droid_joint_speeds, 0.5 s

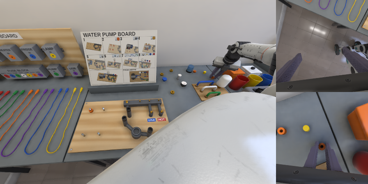R joints 84 86 -113 40 -71 56 12, 293 -844 24, 13 -24 -96, -87 -49 0, 21. L joints 151 85 -124 112 -74 113 -151, 330 430 270, 0 0 -100, 0 -100 0, 128. Torso joints 397. Base. Head -34 49. Camera 135 -44 513, 54 -37 -76, -56 -83 0

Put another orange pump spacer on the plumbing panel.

[0.36, 0.15, 0.39, 0.16, -0.62, 0.48, 0.09, 1.00, 0.00, 0.00, 0.00, 0.00, 0.00, 0.00, 0.00, 0.00, 0.000, 0.000, 0.000, 0.000, 0.00, 0.00]
